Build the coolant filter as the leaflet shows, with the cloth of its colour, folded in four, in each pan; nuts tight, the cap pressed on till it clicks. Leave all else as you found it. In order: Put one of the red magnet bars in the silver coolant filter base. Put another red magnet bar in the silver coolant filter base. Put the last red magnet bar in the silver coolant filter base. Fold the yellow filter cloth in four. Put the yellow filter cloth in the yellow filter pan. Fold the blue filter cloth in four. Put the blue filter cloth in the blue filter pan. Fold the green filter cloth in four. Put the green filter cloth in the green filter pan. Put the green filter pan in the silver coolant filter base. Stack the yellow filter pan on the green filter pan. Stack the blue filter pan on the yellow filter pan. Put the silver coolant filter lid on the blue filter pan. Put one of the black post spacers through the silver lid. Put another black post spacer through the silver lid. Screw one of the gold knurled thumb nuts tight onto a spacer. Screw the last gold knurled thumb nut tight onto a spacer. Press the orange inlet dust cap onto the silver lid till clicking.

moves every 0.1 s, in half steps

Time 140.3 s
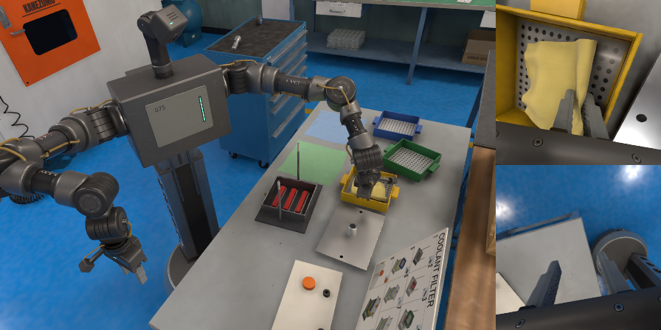C539 R406702385501600500415500553050e349613398 L593753497517593533457537418013e564650518

hold
L500498500500500500508
hold
L499492498
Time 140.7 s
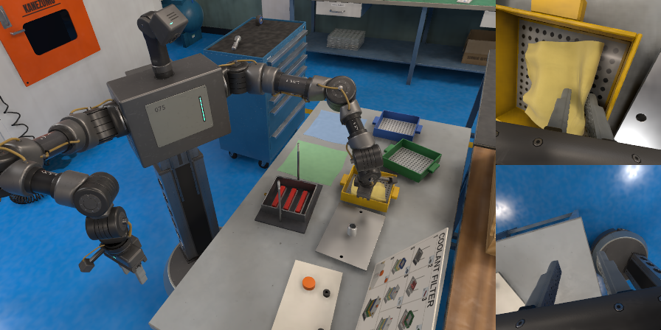C539 R406702385501600500415500553050e349613398 L593753496517593533457537418021e564650518

L497480497496500501500
L496470495492500502500
L496466495491500505500
L496468495489500506500
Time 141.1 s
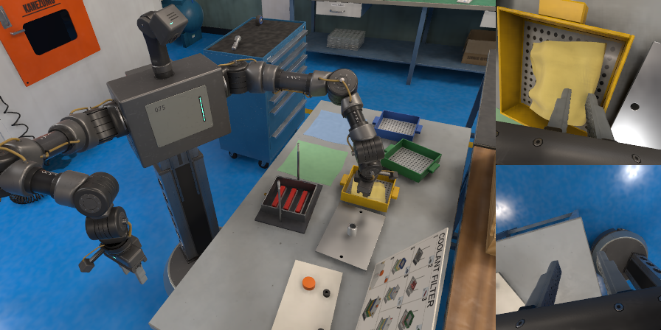C539 R406702385501600500415500553050e349613398 L592746495515595528457532416021e566646521

L498468494487500506500
L499466496486500509503
L499462498484500509500
L501458504482500510509
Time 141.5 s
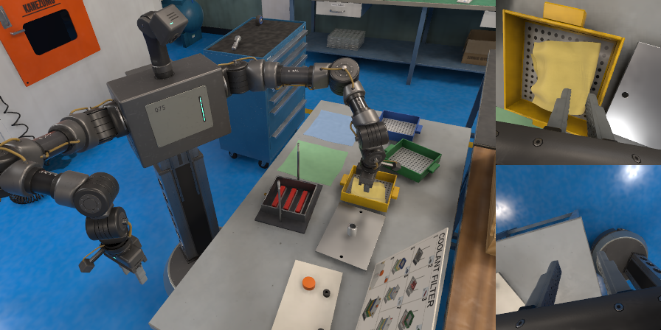C539 R406702385501600500415500553050e349613398 L592739495510598518455520413029e569641530

L503458510480500511500
L507462515478500511506e510474570
L507472517480500511500e507484561
L507482517486500509504
